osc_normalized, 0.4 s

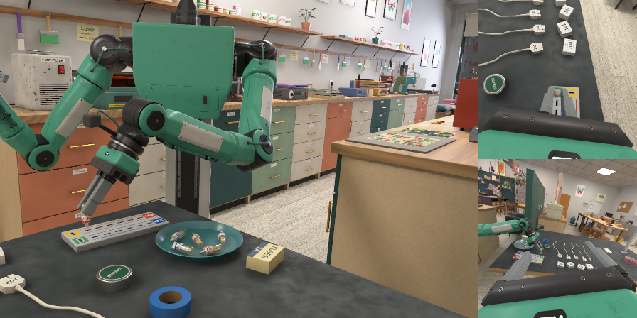R 515 -429 328, 72 69 -7, 67 -65 36, 110. L 724 -118 81, 37 -46 -81, -81 -58 -5, 15. Camera 1452 142 351, -97 4 -22, 3 100 5

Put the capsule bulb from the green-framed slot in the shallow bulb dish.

[0.000, 0.000, 0.000, 0.000, 0.000, 0.000, -1.00, -0.061, 0.179, 0.080, 0.326, -0.038, -0.297, 0.77]
